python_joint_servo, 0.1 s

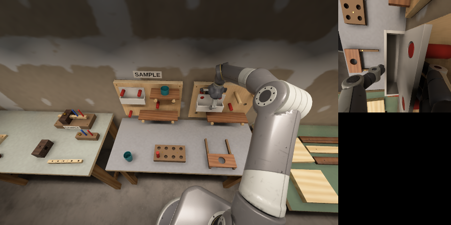R joints -4 51 27 70 -43 68 -12, 727 237 366, 9 4 -99, 90 43 10, 48, tips 0 -36 175, 30 34 178, 0 35 178, -30 35 178. Torso joints 950. Base. Head 28 50. Camera 8 193 1045, 57 30 -77, 47 -88 0
arm.servo_j([-0.070, 0.890, 0.470, 1.227, -0.744, 1.188, -0.201])
arm.gripper.move(0.048)
arm.move_thumb(0.000, -0.036, 0.175)
arm.move_index(0.030, 0.034, 0.178)
arm.move_middle(0.000, 0.035, 0.178)
arm.move_ring(-0.030, 0.035, 0.178)
torso.move(0.950)
base.move(0.000, 0.000, 0.000)
head.move(0.488, 0.874)

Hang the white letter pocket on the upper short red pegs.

arm.servo_j([-0.077, 0.904, 0.467, 1.199, -0.748, 1.202, -0.211])
arm.gripper.move(0.033)
arm.move_thumb(0.000, -0.006, 0.165)
arm.move_index(0.030, 0.017, 0.174)
arm.move_middle(0.000, 0.017, 0.174)
arm.move_ring(-0.030, 0.017, 0.174)
